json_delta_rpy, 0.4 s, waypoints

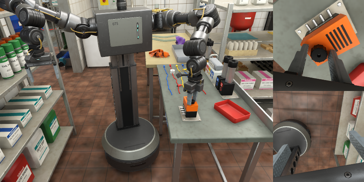R 376 -482 259, 0 0 -100, 0 -100 0, 110. L 591 240 103, 0 0 -100, -46 89 0, 38. Base. Camera 1328 -233 660, -84 20 -50, 25 97 -4

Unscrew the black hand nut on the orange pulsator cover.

{"right": {"position": {"x": -0.1, "y": 0.1, "z": 0.0}}, "left": {"position": {"x": 0.0, "y": 0.8, "z": 0.1}, "rotation": {"roll": 0.0, "pitch": 0.1, "yaw": -49.5}}, "base": {"forward": 0.2, "left": 0.0, "turn_left": 0.0}}
